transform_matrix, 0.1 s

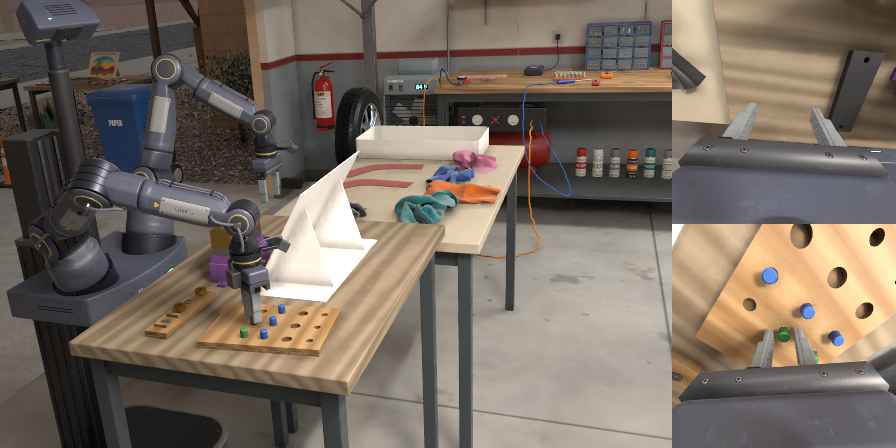R 606 -257 39, 0 0 -100, 79 -61 0, 27. L 363 368 112, 0 0 -100, 0 -100 0, 74. Base. Camera 1300 -1497 723, -34 88 -33, 94 34 -6
right matrix: 0.612 0.791 0.000 0.606 0.791 -0.612 0.002 -0.257 0.002 -0.002 -1.000 0.039; gripper: 0.027
left matrix: 1.000 0.001 0.002 0.363 0.001 -1.000 0.001 0.368 0.002 -0.001 -1.000 0.112; gripper: 0.074
base: 0.000 0.000 0.000

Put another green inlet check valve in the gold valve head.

right matrix: 0.612 0.791 0.000 0.606 0.791 -0.612 0.002 -0.257 0.002 -0.001 -1.000 0.038; gripper: 0.000
left matrix: 1.000 0.001 0.002 0.363 0.001 -1.000 0.000 0.368 0.002 0.000 -1.000 0.112
